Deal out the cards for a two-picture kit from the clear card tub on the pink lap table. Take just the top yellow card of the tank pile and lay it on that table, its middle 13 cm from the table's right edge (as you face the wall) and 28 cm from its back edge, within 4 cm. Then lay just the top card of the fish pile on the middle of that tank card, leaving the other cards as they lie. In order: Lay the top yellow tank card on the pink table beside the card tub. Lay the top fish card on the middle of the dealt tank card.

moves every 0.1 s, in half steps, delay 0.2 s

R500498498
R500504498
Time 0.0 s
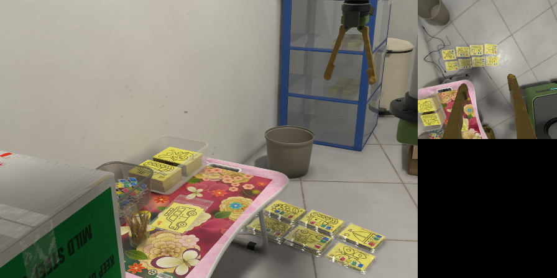C522 R589584541500600500588500453096e602417453

R500516500e505536517
R498526500e505548515
R498526498e504548513
R500512498e504534513
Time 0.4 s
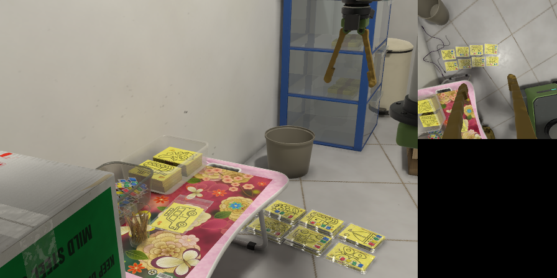C522 R589587541500600500588500452096e602418453

hold
hold
hold
hold
R484502499502500500500
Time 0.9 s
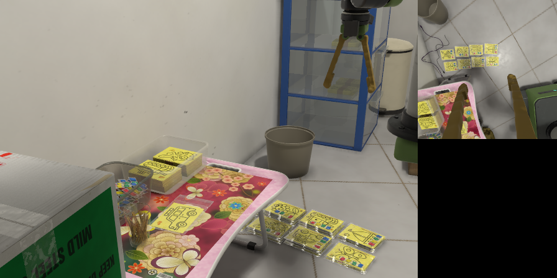C522 R589589541500600500588500452096e602422453

R463506496504500497500
R438512495506500497500
R420516496508502497500
R406520495509502494500
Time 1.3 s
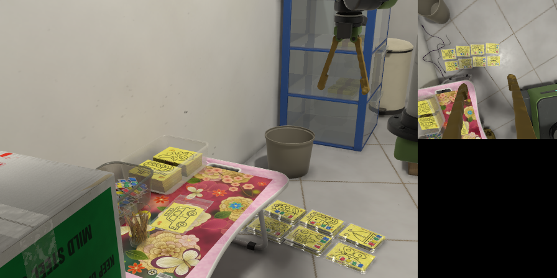C522 R583590541502600501588499452096e600423453

R399522494509500494500
R397522494509500494500
R399522494509502496500
R399520492511502496500
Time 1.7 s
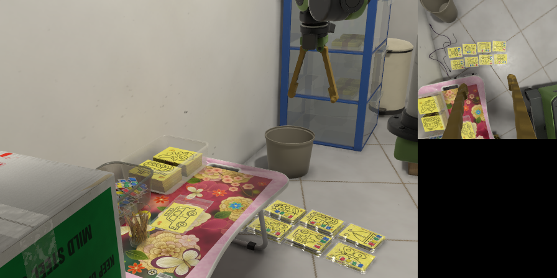C522 R563595540506600508588499452096e587426453

R399520494511500496500
R397522494509500496500
R399522494509500496497
R399522494509500494500
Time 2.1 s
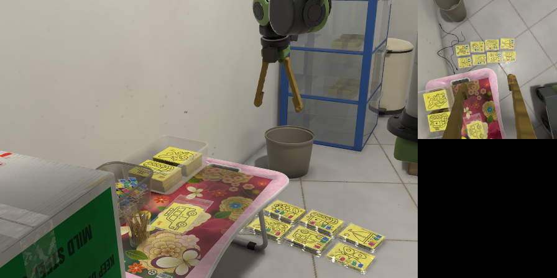C522 R537601538510598517587499451096e569434451

R397520494509502496500
R397522494509502496500
R399522494509500496500
R397522494509500496500
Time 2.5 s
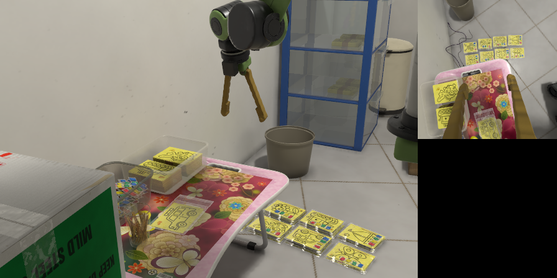C522 R518605537514596523586499450093e558440450

R399520494509500496500
R397522492511500494500
R399522494511502494500
R399522494509502496500
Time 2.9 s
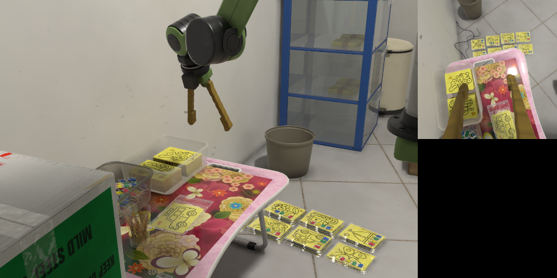C522 R496611535518594529586499450093e545450446

R399522494509500496500
R406522495509500496500
R414524495509500496497
R430528494508500499500
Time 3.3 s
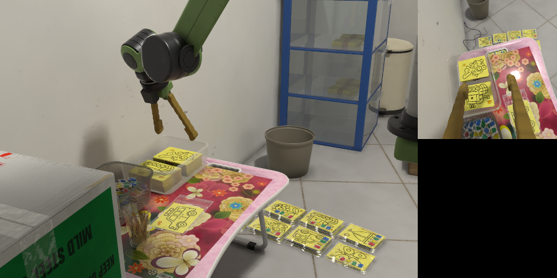C522 R471616534523590537586499448093e529466441

R451530497506500499500
R475528498
R494524499
R500514498
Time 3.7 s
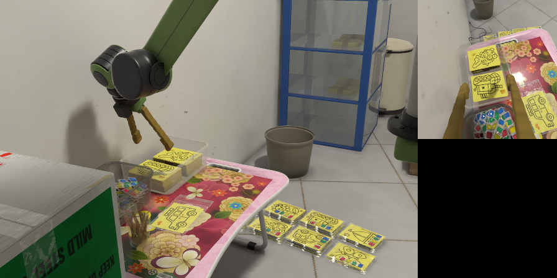C522 R460622533525588540585500448090e524476439

R500506498
R500500498
R500500500
hold
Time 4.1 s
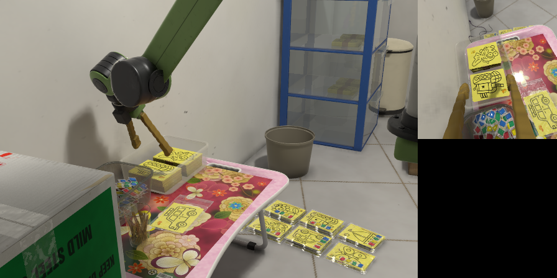C522 R460625533524588540586500448090e523479440

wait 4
R500496498
hold
hold
hold
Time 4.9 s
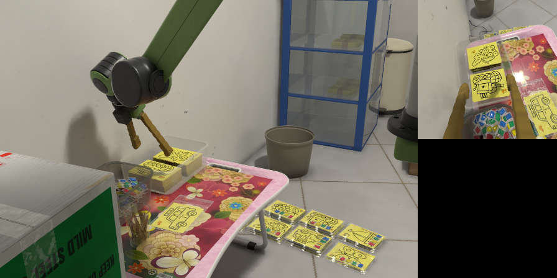C522 R460625533524588540586500448090e523479440

R503502504494494503500
R506506509489490506500
R514508522485492509500
R520512535484498511496
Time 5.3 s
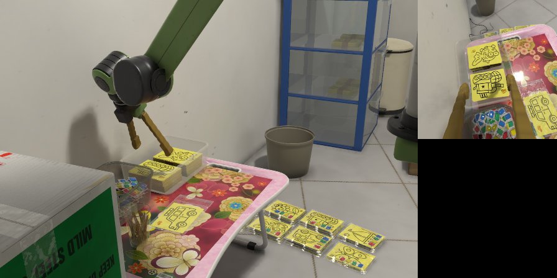C522 R460625533522590538587500451090e523479440

R526516542480500512500
R525522540480500512500
R520526531483500509500
R513530518487500506500
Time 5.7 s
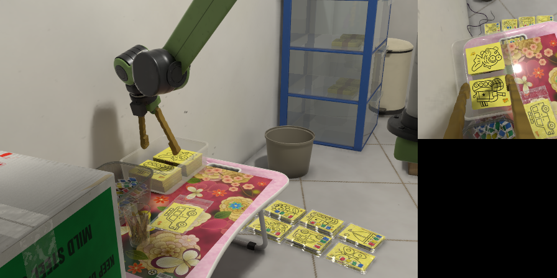C522 R465629541514596526588500452086e529480447

R511530506
R511524496498500502500
R517514491
R522504488
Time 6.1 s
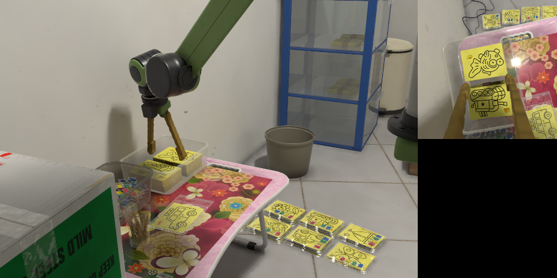C522 R468635544510598518588500453086e533486453

R525500483
R529500483
R529498483
R527498483
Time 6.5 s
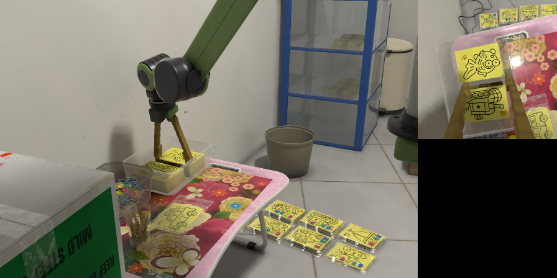C522 R474637541509598518588500452086e535482453

R522498486
R520498488
R515498491
R509498494
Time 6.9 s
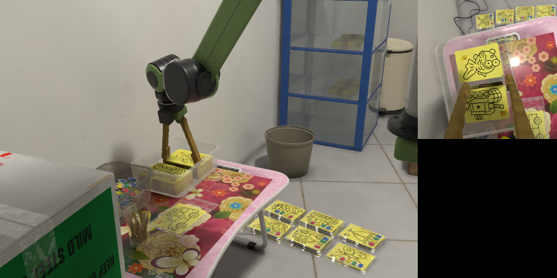C522 R479637539509598518588500453086e536479453

hold
hold
hold
R493488497
R487478494500500500503
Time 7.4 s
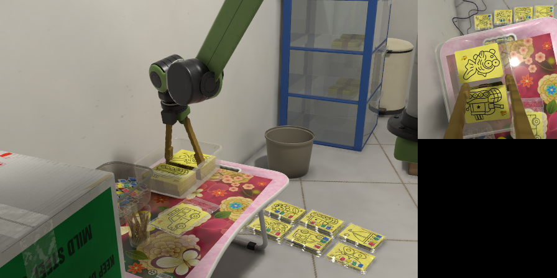C522 R480637538510598518588500452086e537478453

R474470480500502500500
R465470466500504500504
R466474459502506500500
R473482464500506500500
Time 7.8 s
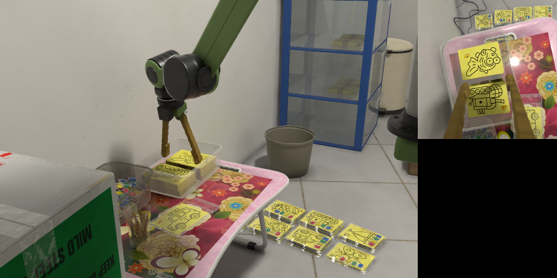C522 R476632535510598518587500452090e534474450

R481486471500504500500
R489492482500504500500
R494500489
R497506496
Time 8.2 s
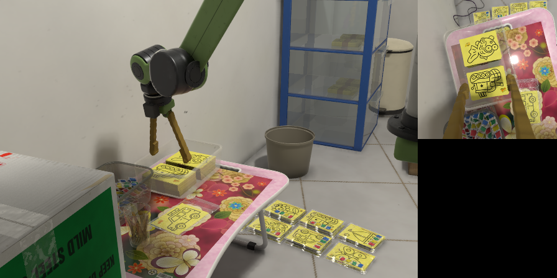C522 R472629528510598518586500448090e532471447

hold
hold
hold
R498508500
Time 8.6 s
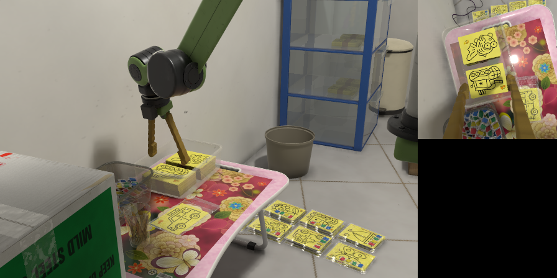C522 R471630527511598518585500448090e532471446

R498518500
R498530500
R498538500
R498538500
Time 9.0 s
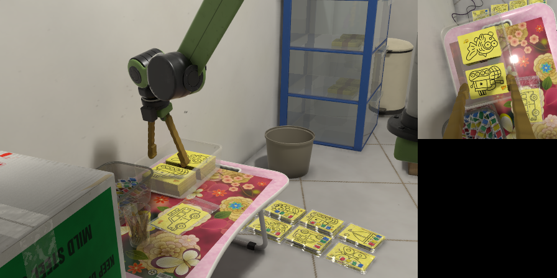C522 R471632527511598518585500448090e531473447

R498528500
R498522500
R500518500
R500518500
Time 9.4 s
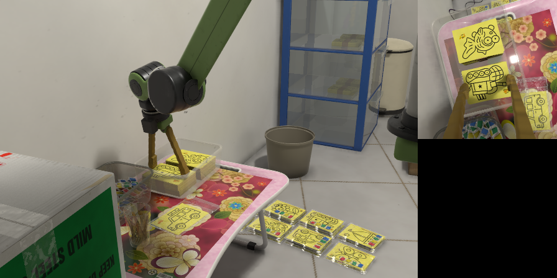C522 R470639527511598518585500448090e530480448

R500518500
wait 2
R500516500500500500496
R500514500500500500491
hold
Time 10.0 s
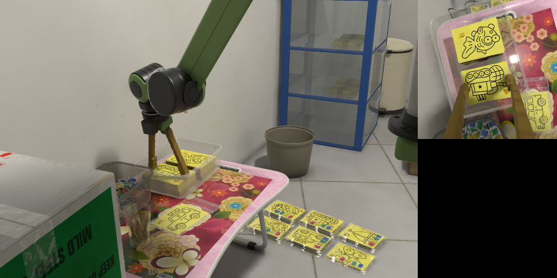C522 R470640527511598518585500448090e530481448

hold
hold
R500516500502500500494
R500514500
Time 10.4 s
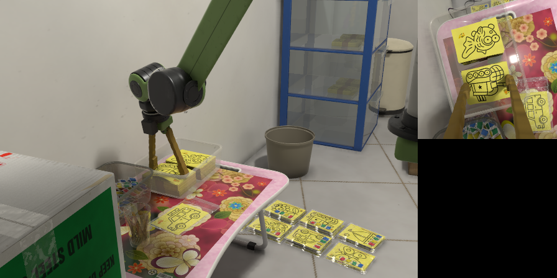C522 R470639527511598517585500448084e530481448

hold
hold
R498514500500500502500
R498506500506500509510
R500498500511500516506
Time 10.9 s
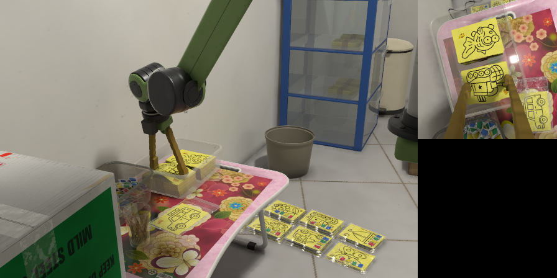C522 R470639527511598518585500448082e530480448

R499498504
R500504510503500504500
R499514508497500494500
R501520504494500487488
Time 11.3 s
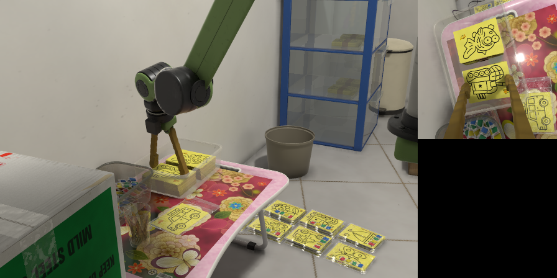C522 R470638528504598522585508448087e531477448

hold
R498514502500498500500
hold
R500514500502500502500
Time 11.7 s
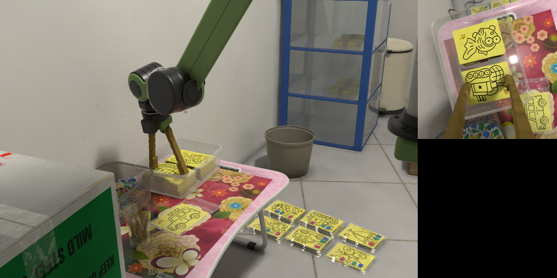C522 R470639528511598518585500447083e530481448

R500506500508500509500
R500498502511500516505
R499500506508500513500
R499504508503500504500
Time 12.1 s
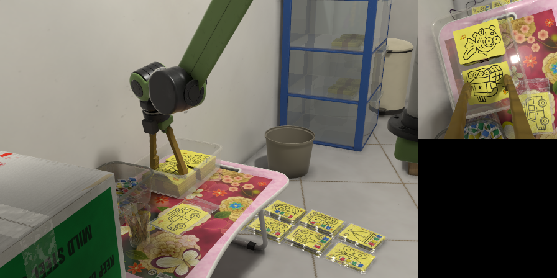C522 R470639528507598520585504448077e531478448

R499514508497500494500
R501520504494500487489
R500518502494500491500
hold
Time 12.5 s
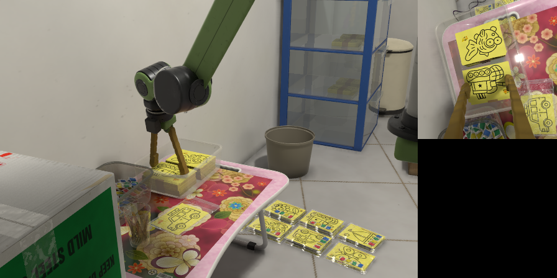C522 R470639529508598519585503447084e531481449

hold
R500512502502500502495
R500506502508500509500
R500498502511500516500
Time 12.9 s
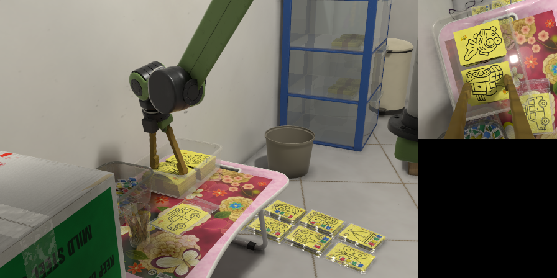C522 R470639529511598517585500447076e531481449

R500496502505500505500
R500496502497500492500
R498498500494500491500
hold
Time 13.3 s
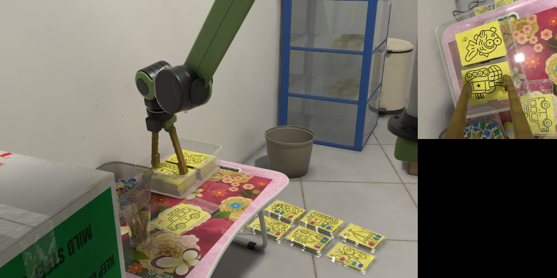C522 R470638530506598520585506447076e531478449

hold
hold
R511498494
R518498489
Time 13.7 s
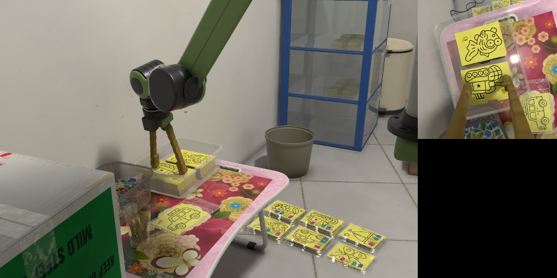C522 R470638530510598518585501447076e531480449

R514498489
R503502495
R500510500
R500514500502500500506
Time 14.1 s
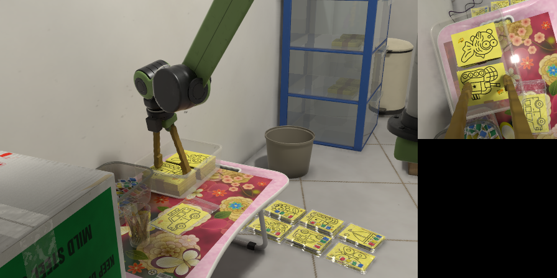C522 R473638528510598518585501447076e531478449

R498508500
R496510503500500500512
R496510503
R496508503500500502507
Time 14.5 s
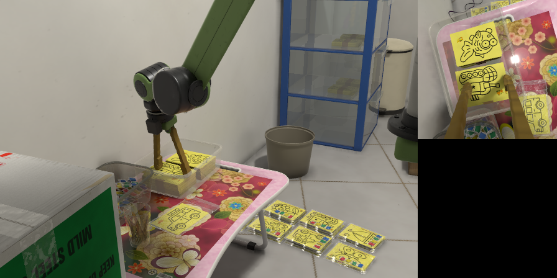C522 R473639528510598519585501447080e531479449

R496508503
R498508502
R498506500
R498504500
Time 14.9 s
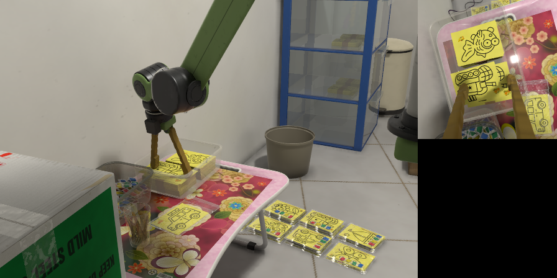C522 R472640529510598518585501447093e531480449

R498498500
R498494500500500500500
R498494500
R500496500
hold
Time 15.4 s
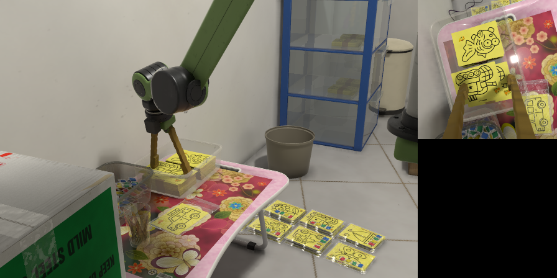C522 R472639529510598517585500447094e531480449

hold
R494498509502490500500
R489496518502484500500
R490500514500490498500
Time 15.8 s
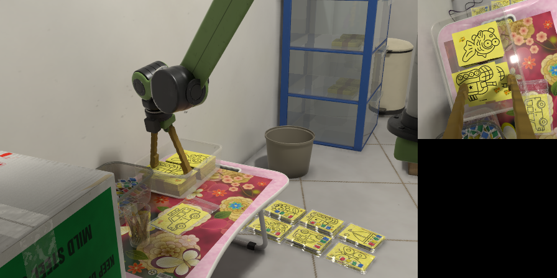C522 R472639529510598518586501448094e531480449

R495502505
R498504500497498496500
R500504500497498494493
R494502501497500494500
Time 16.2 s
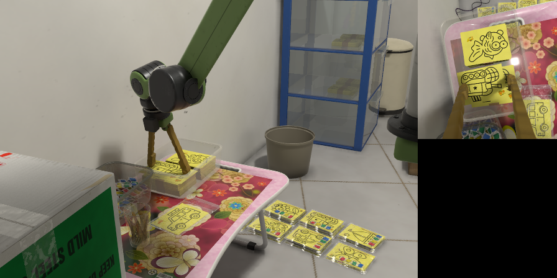C522 R470639532510598518589500454094e531482449

R490498502
R494498501
hold
hold
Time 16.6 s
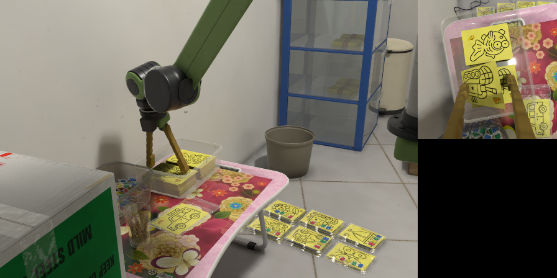C522 R469640532513598516589496454089e530485449

hold
hold
hold
R496486501506500511500
R492472503512500522500
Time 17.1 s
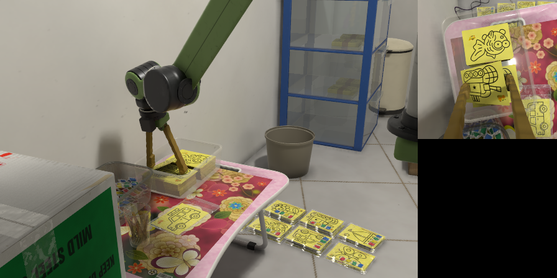C522 R469640532513598516589496454087e530485449

R489458506514500530500
R483458507510500535486
R485458505506498535500
R486462502504496536465
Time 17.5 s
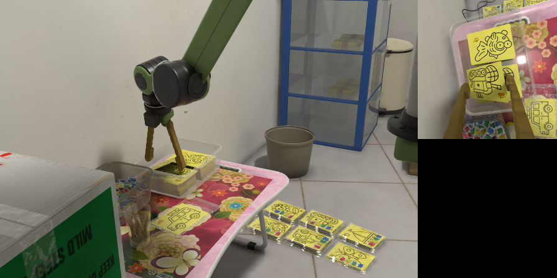C522 R467635533499597523588512455087e533475449

R490466502502496532500
R490476502499494527460
R484500503491494518464
R485520505488494510460
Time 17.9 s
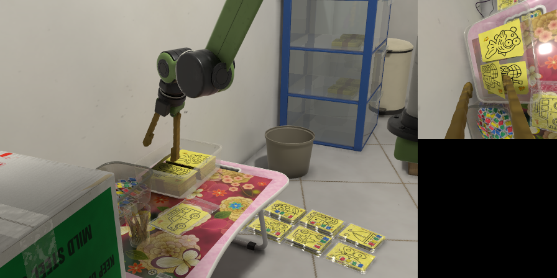C522 R464627534474593526583535457069e539465450

R492518503492496503465
R502504498498498500460
R505500495500500500467
R506500497
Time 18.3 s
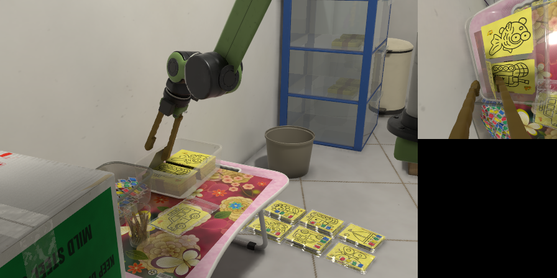C522 R462629535465592519581540458033e541468454

hold
hold
hold
R504484497
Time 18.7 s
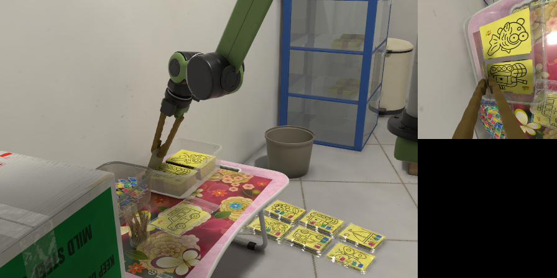C522 R463629534465592519581540458002e541468454

R507466495
R514442489
R522424488500498500500
R538416483500496502500
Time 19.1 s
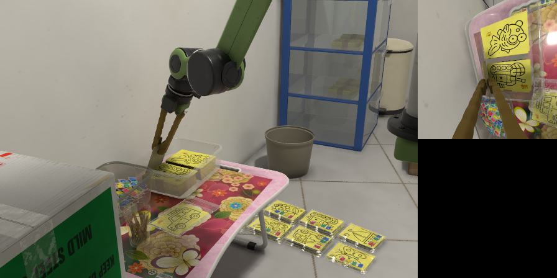C522 R463625534465592519581540458001e542465453

R551424479500490502500
R569450477501480504500
R583478477501472506500
R588494480501468506500
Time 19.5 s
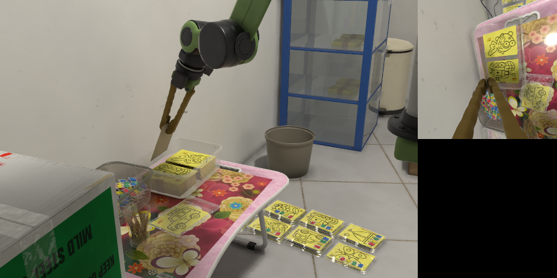C522 R473607530462591517583541463001e552445449

R588498480501464506500
R588500480501464508500
R588502478499466508500
R586506479499466506500
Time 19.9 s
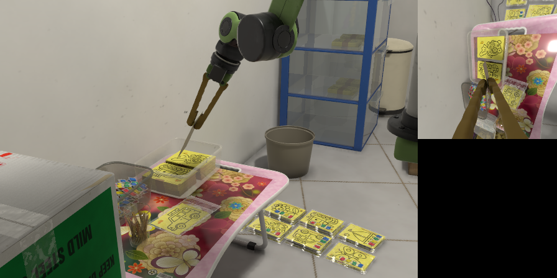C522 R490606526456589509587545482001e561441452

R582514481501466504500
R563542487501474504500
R537568493500484502500
R516576499500490500500
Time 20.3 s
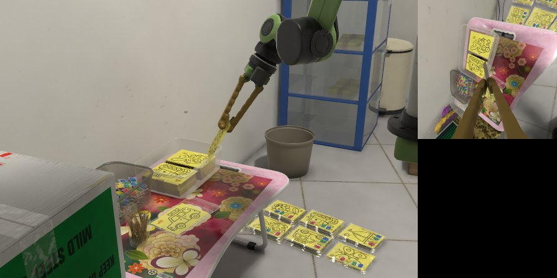C522 R509608522449586497586551505001e572441458

R502562500
R496546501
R498530500
R500516500
